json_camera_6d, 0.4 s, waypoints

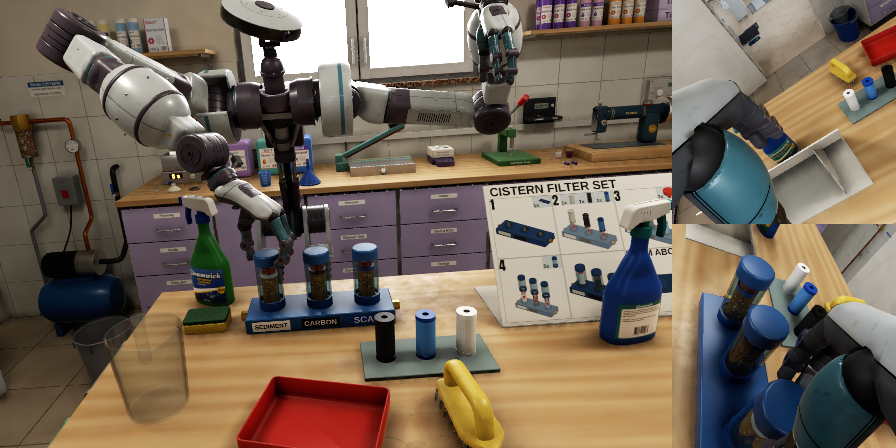R -149 66 1011, 7 95 31, 87 10 -48, 63, tips 22 16 153, 30 100 155, 6 99 155. L 377 -356 1134, 7 95 31, -2 -31 95, 119, tips 21 14 152, 30 -130 154, 6 -130 154. Base. Camera 522, -7 -95 -31
{"right": {"position": [-0.149, 0.066, 1.011], "rotation": [0.482, -0.305, 0.821, 0.873, 0.095, -0.478], "gripper": 0.063, "thumb": [0.022, 0.016, 0.153], "index": [0.030, 0.100, 0.155], "middle": [0.006, 0.099, 0.155]}, "left": {"position": [0.377, -0.356, 1.134], "rotation": [-0.998, 0.070, 0.005, -0.017, -0.307, 0.952], "gripper": 0.119, "thumb": [0.021, 0.014, 0.152], "index": [0.030, -0.130, 0.154], "middle": [0.006, -0.130, 0.154]}, "base": [0.000, 0.000, 0.000]}

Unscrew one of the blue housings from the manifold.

{"right": {"position": [-0.149, 0.065, 1.013], "rotation": [0.833, -0.223, 0.506, 0.549, 0.232, -0.803], "gripper": 0.063, "thumb": [0.021, 0.016, 0.153], "index": [0.030, 0.100, 0.155], "middle": [0.006, 0.099, 0.155]}, "left": {"position": [0.378, -0.356, 1.135], "rotation": [-0.998, 0.069, 0.004, -0.017, -0.305, 0.952], "gripper": 0.119, "thumb": [0.021, 0.014, 0.152], "index": [0.030, -0.130, 0.154], "middle": [0.006, -0.130, 0.154]}, "base": [0.000, 0.000, 0.000]}
